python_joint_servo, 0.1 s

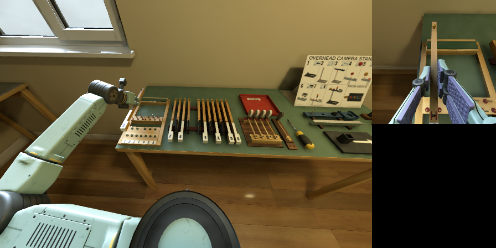R joints -87 89 79 106 101 57 -18, 798 265 107, 72 -4 -69, -7 -100 0, 12. Torso joints 567. Camera 236 -2 517, 69 -1 -73, -2 -100 0
arm.servo_j([-1.527, 1.550, 1.371, 1.858, 1.767, 0.992, -0.312])
arm.gripper.move(0.012)
torso.move(0.567)

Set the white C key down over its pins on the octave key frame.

arm.servo_j([-1.536, 1.531, 1.386, 1.835, 1.771, 0.977, -0.275])
arm.gripper.move(0.007)
